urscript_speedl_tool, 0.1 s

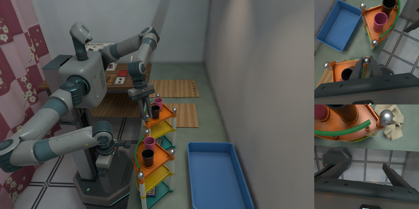R -212 775 546, 0 100 0, -14 0 -99, 128. L -69 686 843, 17 95 -26, -85 0 -53, 26. Base. Camera 1031, -1 59 81, 100 2 0

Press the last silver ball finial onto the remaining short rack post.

speedl(in_tool([0.000, 0.000, 0.000, 0.00, 0.00, 0.00]), a=5) # right
rq_move(0) # right
speedl(in_tool([-0.012, -0.003, 0.052, 0.00, 0.00, 0.00]), a=5) # left
rq_move(254) # left
set_base([0.000, 0.000, 0.00])
